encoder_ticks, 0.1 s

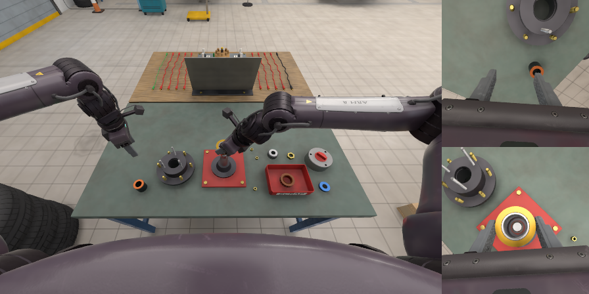R joints 94 39 -106 116 -47 -16 -69, 477 -13 188, 34 40 -85, 77 -64 0, 61. L joints 111 61 -118 101 -78 7 -115, 469 336 193, 0 0 -100, -89 -45 0, 60. Torso joints 785. Base. Head 0 55. Camera 126 1 685, 57 0 -82, 0 -100 0
3123,2492,842,3368,1510,1869,1263,61,3306,2744,702,3200,1160,2133,744,60,785,0,0,2048,2047,2674

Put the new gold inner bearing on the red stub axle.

3123,2492,842,3368,1510,1870,1264,51,3306,2744,702,3200,1160,2133,744,60,785,0,0,2048,2049,2675
